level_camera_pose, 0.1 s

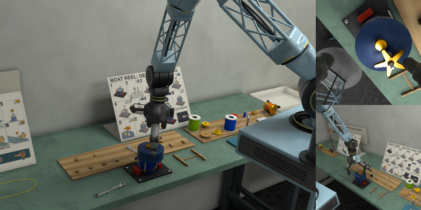R 40 787 1443, 0 100 0, 5 0 100, 112, tips 0 -68 176, 30 124 157, 0 67 178, -30 124 157. Base. Camera 926, 3 40 92, 100 -7 0
R510697611500600500505500600112t500500500i500500500m500500500r500500500 B500500500

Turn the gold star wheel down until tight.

R509697613500600500508500600109m500498501
